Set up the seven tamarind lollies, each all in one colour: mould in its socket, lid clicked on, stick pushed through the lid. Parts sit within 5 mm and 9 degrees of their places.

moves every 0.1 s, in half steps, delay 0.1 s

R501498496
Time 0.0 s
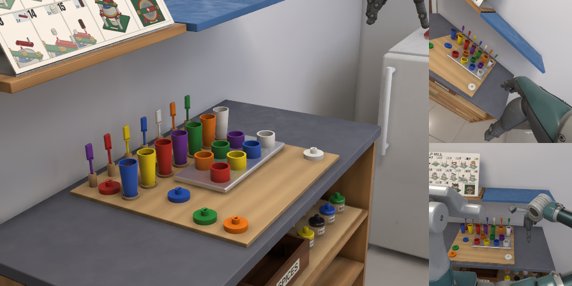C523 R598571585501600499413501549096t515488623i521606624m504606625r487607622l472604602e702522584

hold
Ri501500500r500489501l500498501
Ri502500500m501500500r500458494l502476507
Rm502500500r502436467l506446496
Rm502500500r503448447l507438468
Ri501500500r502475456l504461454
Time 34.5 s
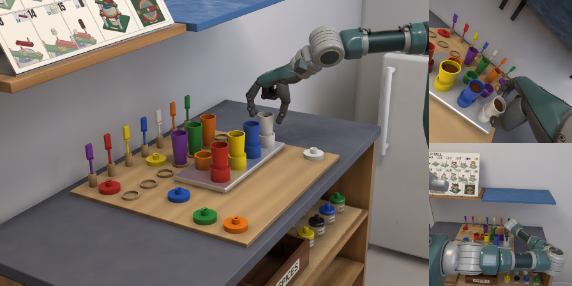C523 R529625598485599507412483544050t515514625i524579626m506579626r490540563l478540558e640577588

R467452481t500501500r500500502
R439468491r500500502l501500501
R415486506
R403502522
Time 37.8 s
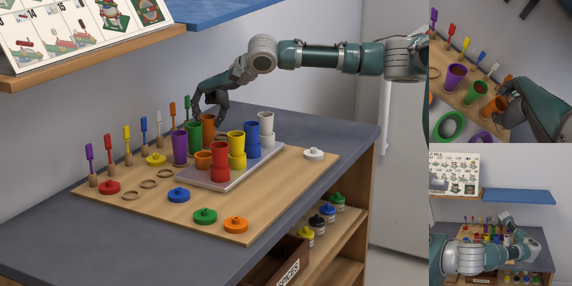C523 R494633607485598508412483544032t515523624i524570625m506570625r490540558l479540553e605592585

R503484495r500501498l500501498
R504470489
R509458477
R514454462r499502499
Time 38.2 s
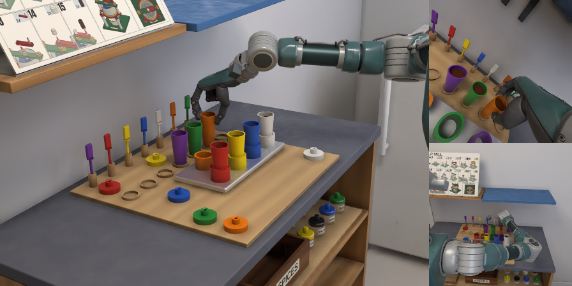C523 R494629606484598508412482544032t515523624i524570625m506570625r490541556l478541551e606590586

R519450441498500500500
R517450422
R506460407
R493474400
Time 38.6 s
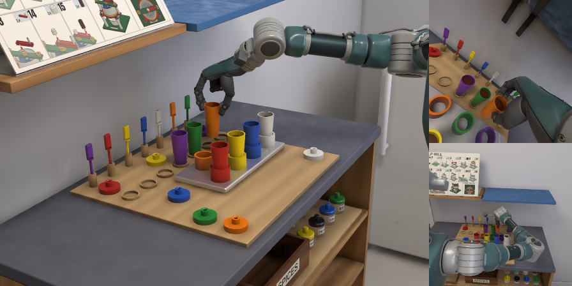C523 R498620594484598507412483544032t515523624i524570625m506570625r490543556l478542551e608589587

R481492396
R476502403e454514486
R476508419498502498500
R482508443
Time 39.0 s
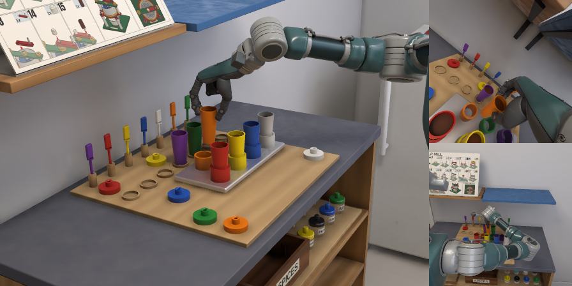C523 R494619574485599507412483544032t515523624i524570625m506570625r490543556l478542551e599592584

R490506469
hold
hold
hold
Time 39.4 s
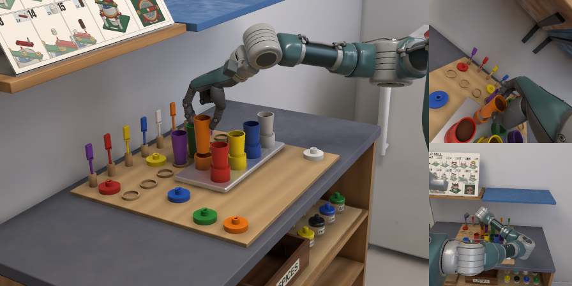C523 R492620569486599507412484545032t515523624i524570625m506570625r490543556l478542551e597593583

R501498496
hold
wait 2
R500506498
R502518498
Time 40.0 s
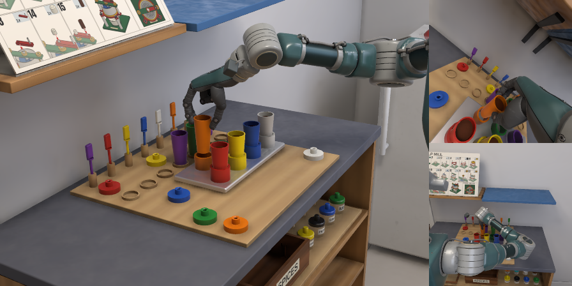C523 R492620569486599507412484545032t515523624i524570625m506570625r490543556l478542551e597593583

R502532498502500498500
R502538498
R500536498
R500528498t501512498i499494499m500495499
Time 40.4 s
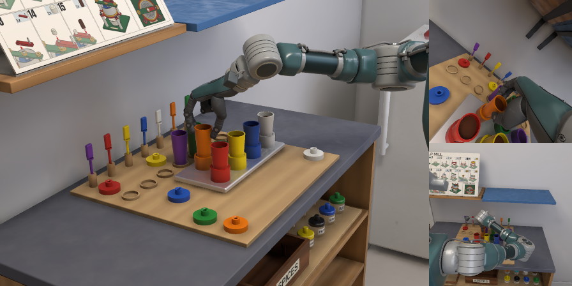C523 R492627569486599508412484544032t515523624i524570625m506570625r490543556l478542551e598596582

R501516496t500504500i500498500m500498500
R501508496t500499500i500501500m500501500
Rt500499500i500501500m500501500
Rt500498500i500502500m500502500
R500500498t500498500i500502500m500502500
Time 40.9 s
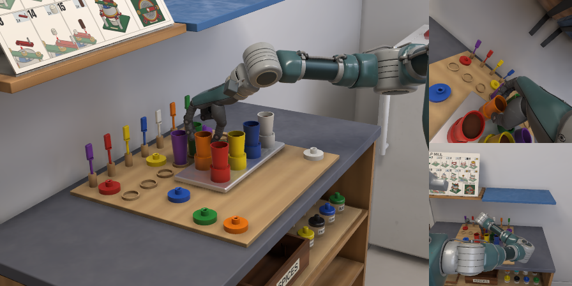C523 R492629569486599508412484544036t515520625i524572625m506572626r490543556l478542551e598597582

Rt500495500i500506500m500506500r500499501l500499501
Rt500494500i500507500m500507500r500499502l500500503
Rr500498506l500499503
Rr500499504l501498506
Rr501497504
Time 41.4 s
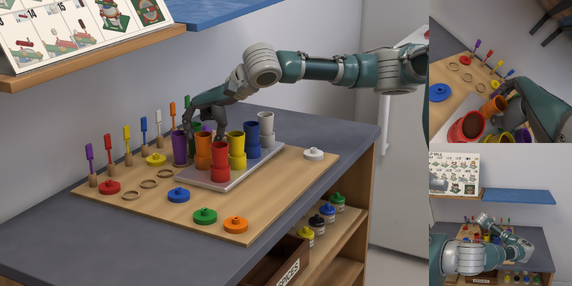C523 R492630569486599508412484544049t515515625i524579625m506579626r490541560l478541554e598597582

R501494496500498500500r501498503l500500503
R503472495500492500500r500499503l500500502
R503448497500484502500i499500500
R495440503502478502500r500501503l501499502
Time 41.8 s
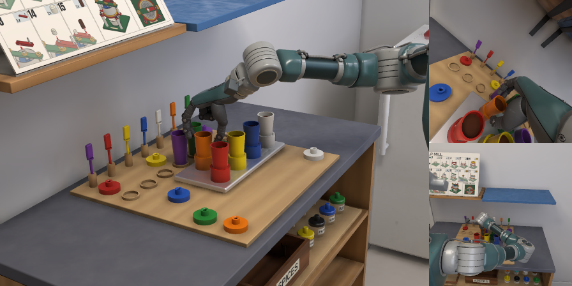C523 R492626569486599507410484541050t515514625i524579625m506579626r490539564l478539558e599595583

R481452514500474502500r500501502
R452480535500474502500e478474506
R434506551500476502500
R437526548500484500500
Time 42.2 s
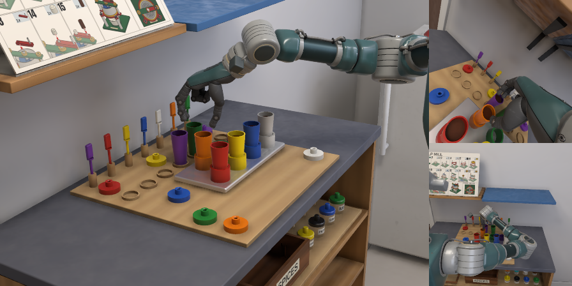C523 R486619574484599504405483525050t515514625i523579625m506579626r490540566l479539560e595590584

R456532534500490500500
R479524514
hold
R500500498502500502500
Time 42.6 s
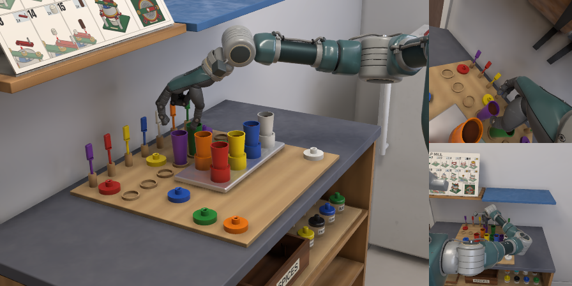C523 R478624580483599503403483519050t515514625i523579625m506579626r490540566l479539560e591591582

hold
hold
hold
R500516498
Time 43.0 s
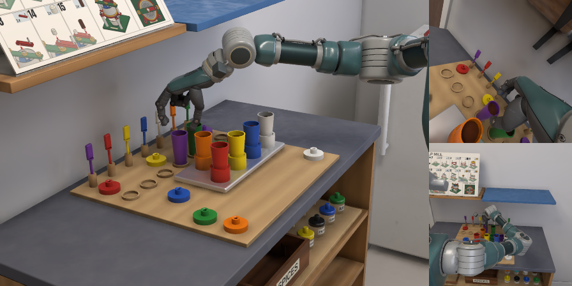C523 R478624581483598503403482519050t515514625i523579625m506579626r490540566l479539560e591591582

R500534498500502500500
R500540498
R501532496t500503500i500497500m500496500
R501518496t500509500i500492500m500491500
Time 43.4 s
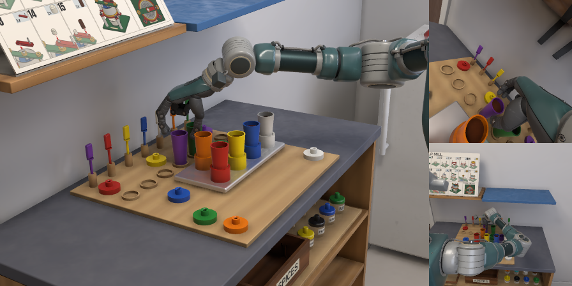C523 R478631581483598503404483520049t515514625i523579625m506578626r490540566l479539560e592594581

R501508496t500512500i500488500m500487500
R500502498t500512500i500488500m500492500
Rt500500499i500495500m500499500
Rt501506498i500499499m500497498l500500499
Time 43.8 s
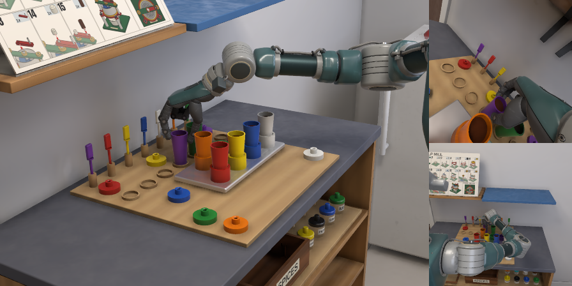C523 R478632581482598503404482520034t515521625i524569626m506570626r490540566l479539560e592595581

Rt501512497i499497498m500494497r500500498l500500498
Rr500500497l501500497
Rt501511498i499496499
Rr500500497l501501497
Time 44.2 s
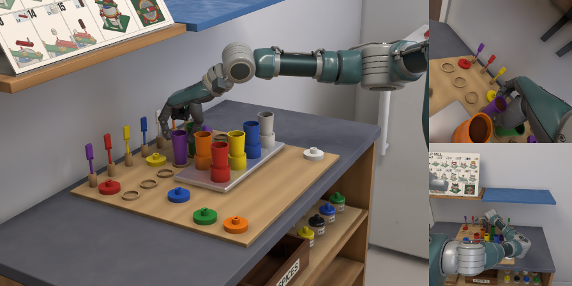C523 R478633581483598503404482520033t515522624i523570625m506570625r490540563l479539557e592595581

R502490498i500495499r500500497
R502476498t501511498l500500498
R511460498500504500500m500494498r500500497l500500498
R527452500500508500500t500512497l500500498
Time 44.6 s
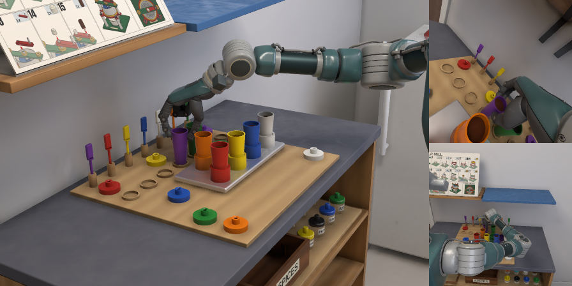C523 R478629581483598503404483521033t515522624i524570625m506570625r490540560l479539555e592593581

R548446504500512500500t500513497i499495499m500493498r500501497l500501498
R571446511500514498500t500514497i499494499l500501498
R585454522500518498500
R592468536500520498500t501514497r499501499l500501499
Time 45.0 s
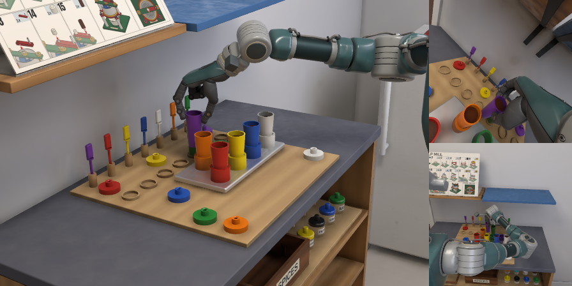C523 R491619583484599505406483530032t515522624i524570625m507570625r491541557l479540552e602590586

R587484551500520498500l500501499e582474520
R580500564500518498500e579474515
R564510563500514498500r500501499l500501499
R548512551500510500500
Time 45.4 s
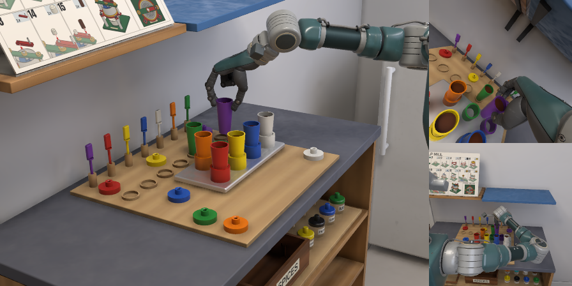C523 R506618594485599507410484541032t515522624i524570625m507570625r490541557l478541551e615586589

R528508533
R512502513500502500500
hold
R501498496
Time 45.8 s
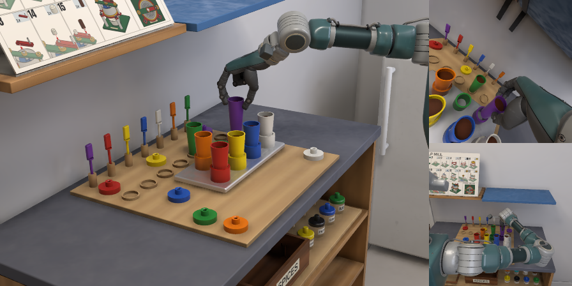C523 R511619600485599507412484544032t515522624i524570625m507570625r490542556l478542551e622584589

hold
hold
hold
R499508496
R499518496
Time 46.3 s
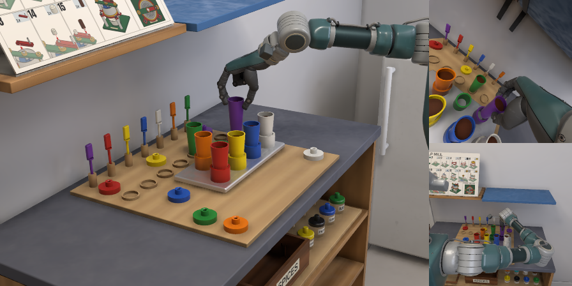C523 R511619600486599507412484544032t515522624i524570625m507570625r490542556l478542551e622584589

R501530496
R500536498500500500500
R500536498
R501528496t501511498i499495499m500494499r500501500
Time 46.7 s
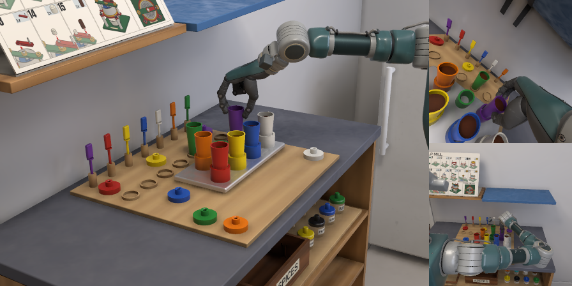C523 R511626600486599507411484544032t515522624i524570625m507570625r490542556l478542551e622586589

R501516496t500504500i500498500m500498500
R501508496t500499500i500501500m500501500r500499500
Rt500499500i500501500r500499500
Rt500498500i500502500m500502500
Rt500498500i500503500m500503500
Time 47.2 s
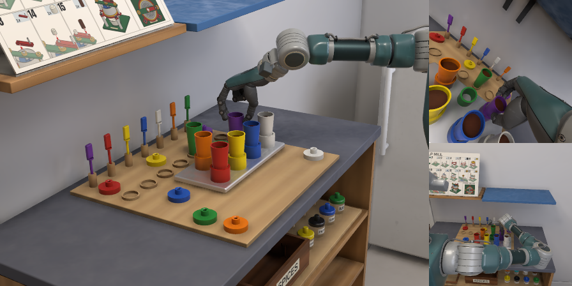C523 R511629600486599507411484544036t515520624i524571625m507571626r490542556l478542551e622588588

Rt500494500i500506500m500507500r500500501l500499501
Ri500507500m500507500r500498503
Rr500499506l501498505
Rr500499504l501499503
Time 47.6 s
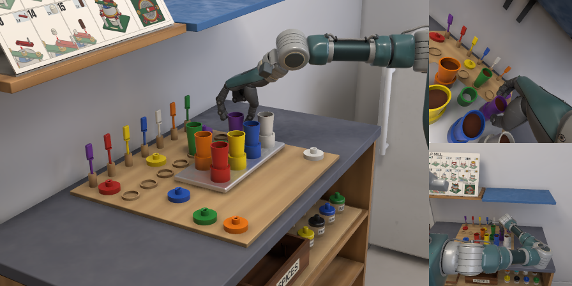C523 R511629600486599507411484544047t515515624i524578625m507578626r490540558l478541552e622588588

R501488494r500500503l501499506
R501468488r500500502l500499504
R493452474r500500502l500499504
R481450455r500500502l500500502
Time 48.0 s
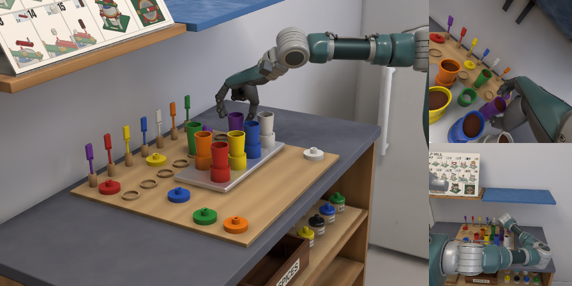C523 R511626599486599507411484544050t515514624i524579625m507579626r490540563l479539558e621587588

R459462450500500502500r500500502
R437478462r500500502
R422498483r500500502e422514490
R414516502502500500500e417510486
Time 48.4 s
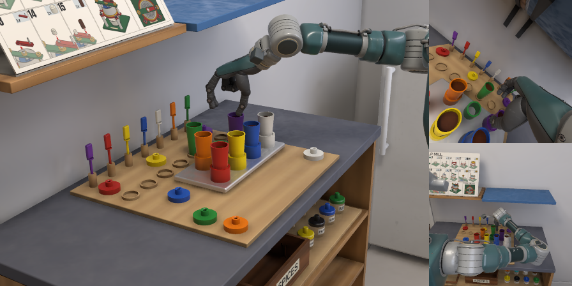C523 R501619591485599507412483544050t515514624i524579625m507579626r490540565l478539559e609589587

R424522512e428514483
R442522512e446512484
R466514507e468508489
hold
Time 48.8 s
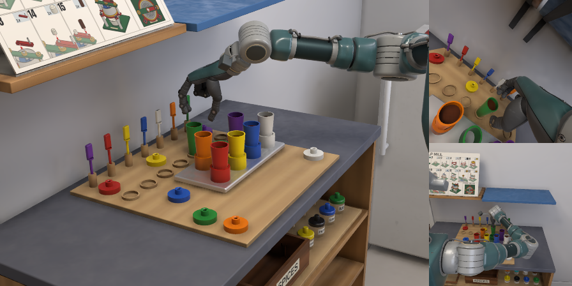C523 R487624594485599508412483544050t515514624i524579625m507579626r490540566l478539559e598591584

R498500498
hold
hold
hold
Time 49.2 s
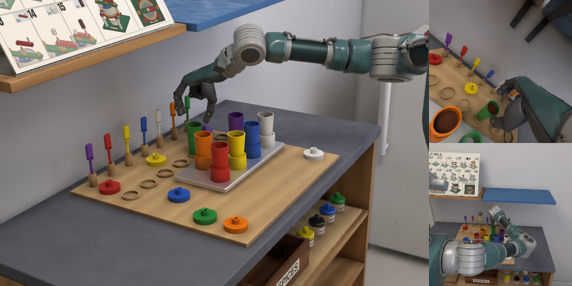C523 R486624594484598508412483544050t515514624i524579625m507579626r490540566l478539559e597591584

hold
R500518498
R500536498
R500544498
R500532498t500503500i500497500m500497500
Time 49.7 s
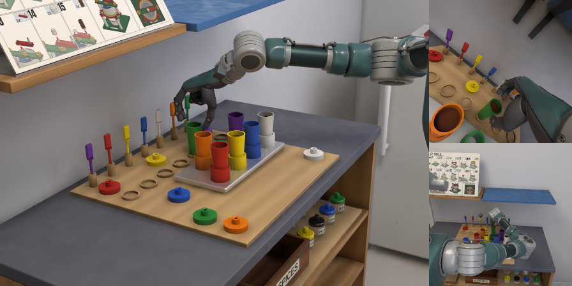C523 R486630594484598508412483544050t515514624i524579625m507579626r490540566l478539559e598593583

R499520496t500509500i500492500m500491500
R501508496t500512500i500488500m500487500
R501502496t500511500i500488500m500488500
Rt500502500i499495500m500499499
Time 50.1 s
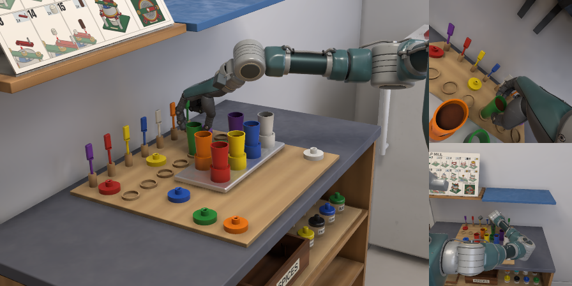C523 R486633594484598508412482544033t515521625i524569626m507570626r490540566l478539559e598594583

Rt500504499i499500499m499498498
Rt501510498i499498499m499496498r500500498l500500498
Rt501516496i499495498m499492497r500500497l501500497
Ri499494499m500492498
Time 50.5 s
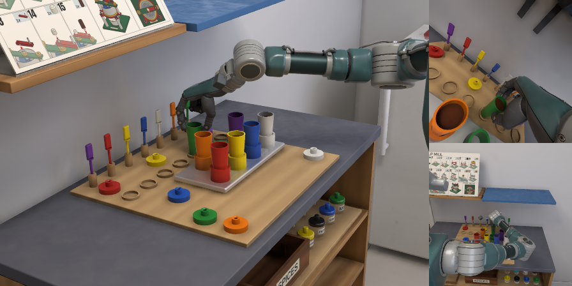C523 R486633594484598508412483544033t515522624i524570625m506570625r490540564l479539558e598594583

Ri499492499m500491498r500500497l501501498
R501488496r500500497l501500498
R503472497l500500498
R509454494500500500500t501515497i499493498r500500497l500500498
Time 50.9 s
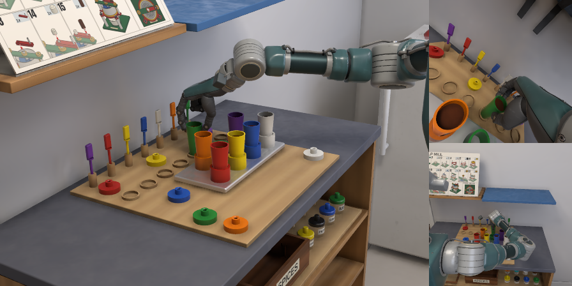C523 R486631594484598508412483544032t515522624i524569626m506569626r490540561l479540555e598594583

R519440488
R536440477r500501497l500501498
R552452466
R564474460498500498500
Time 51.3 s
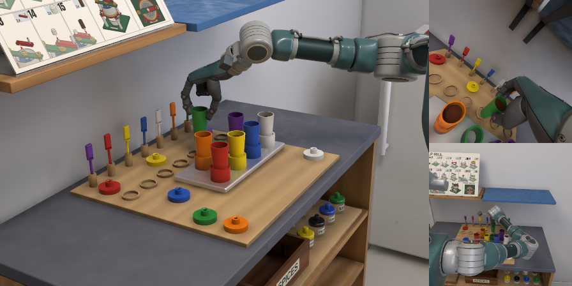C523 R492620590484598508412483544032t515522624i524569625m506569626r491541558l479541553e603590586

R561492462i499494499r499501498l500501498e551490511
R545502471e537492508
hold
Rm500493497r500502499
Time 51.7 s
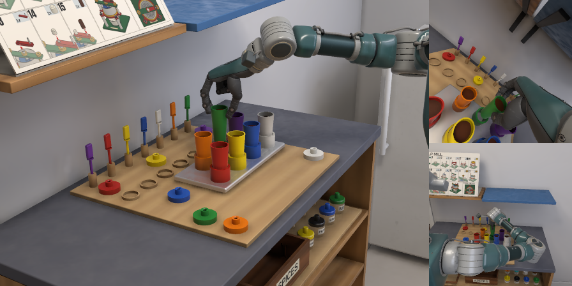C523 R502620585485599507412484544032t515522624i524569625m506569626r490541556l478542551e610589587

hold
hold
R503498497
hold
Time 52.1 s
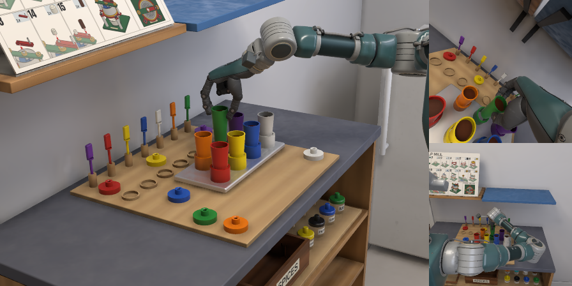C523 R501620585486599507412484544032t515522624i524569625m506569625r490543556l478542551e610589587

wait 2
Rt500515497m500493498
hold
R500506498
R500516500498500502500
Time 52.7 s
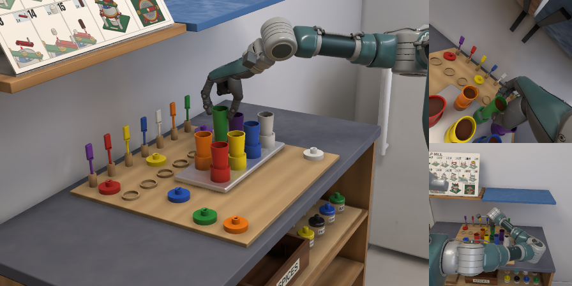C523 R501620585486599507412484544032t515522624i524569625m506569625r490543556l478542551e610589587

R500530498
R500536498
R501536496
R498528498t500511498i499495499m500494499
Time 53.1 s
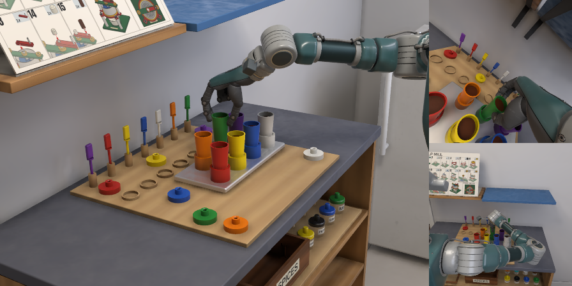C523 R501625585485599506412484544032t514522624i524569625m506569625r490543556l478542551e611591587

R500518498t500504500i500498500m500498500
Rt500499500i500501500m500501500
R501500496t500499500i500501500
Rt500498500i500502500m500502500
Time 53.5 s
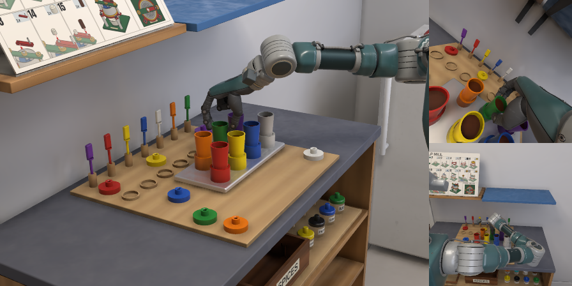C523 R501629585485599506412484544035t514521625i524570626m506570626r490543556l478542551e612593586

Rt500498500i500503500m500502500
Rt500495500i500507500m500506500r500499501l500499501
Rt501494500i500508500m500508500r500499502
Rt501496500r500498506l500498505
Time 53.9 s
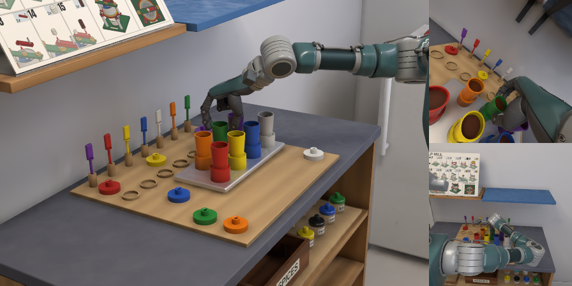C523 R501630585485599506412484544043t514517625i524575626m506575626r490542556l478541551e612593586

Rr500499504l500499504
Rr500499503l501498504
R501496496500502500500r500498503l501499504
R498486491498510500500r500498503l501500504
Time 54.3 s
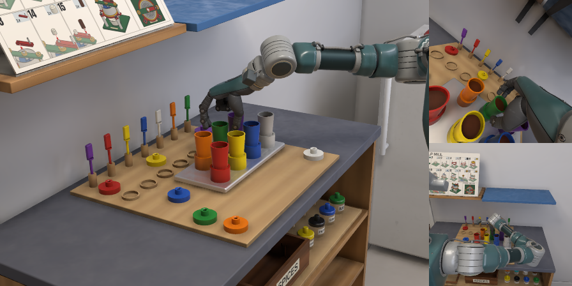C523 R501629585485599506412484544050t515514625i524579626m506580626r490541561l478539556e611593586

R490472479496518499500r500499503
R476454460492528500500r500500502
R463444443490534500500t500504500i500496500m500495500r500501502
R449446432490536500500t500510500i500490500m500489500e399498476
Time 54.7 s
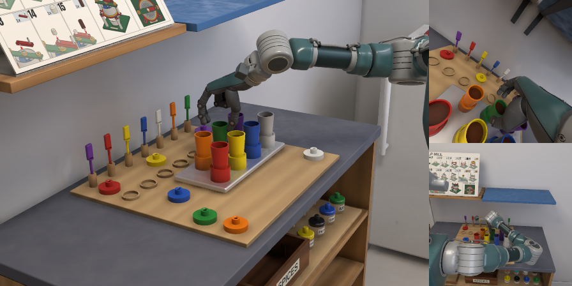C523 R498623580486599503419486557050t515514625i524579626m506580626r490539565l479539559e602594584

R437460429492536498500t500512500i500487500m500487500
R427480431492536500500t500503500i500498500m500498499
R418502433492534500500t501507498i499496499m500496498r500501499l500500499
R415524439491530502500t500502500i500497500m500497500r500500501l500499500
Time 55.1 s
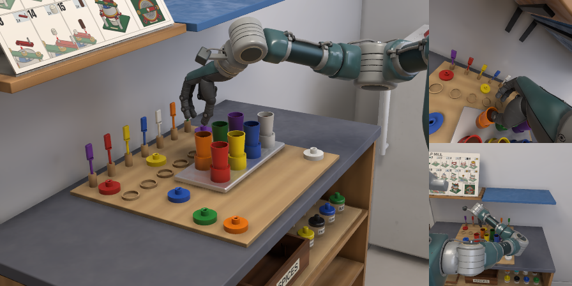C523 R485617566486599501436491576031t515523625i524570626m506570625r490540566l479539559e579595575

R415536447493528503500t500502500i500496500m500498500
R416548453495526503500t500505499i500496499m500497499r500500499l500500499
R415550459496524501500t500502500i500499500m500499500r499500500l500501500
R414554463495520503500t500504499i500498499m500498499
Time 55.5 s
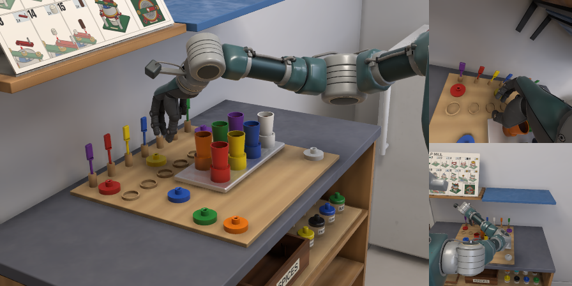C523 R467625557485599499452494588022t515528624i524565625m506566625r490540565l479539559e561597559

R413552469497518503500t500497501i500501501m500501501r500500501l500500501
R414554473497516503500t500499500i500501500e427476409
R419548477497514503500t500499501m500501501e427456409
R434538484498512502500e439446413
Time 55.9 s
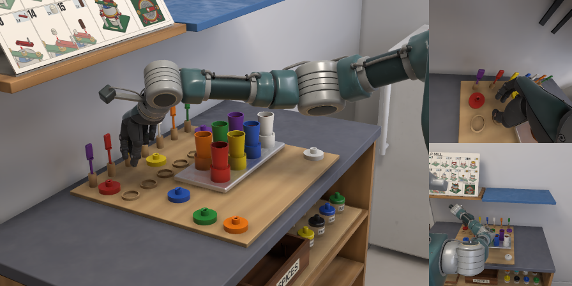C523 R449635551484599497464496593023t515528624i524566625m506566625r490540566l478539560e547592541

R455522490500508502500e454452429
R478508495
hold
hold
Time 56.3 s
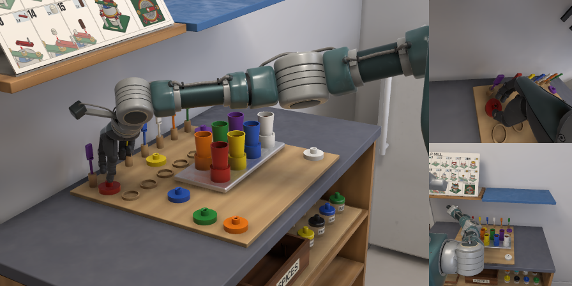C523 R441640549483599498468497595023t515528625i524566625m506566626r490540566l478539560e541586532

hold
hold
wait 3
R504500499
hold
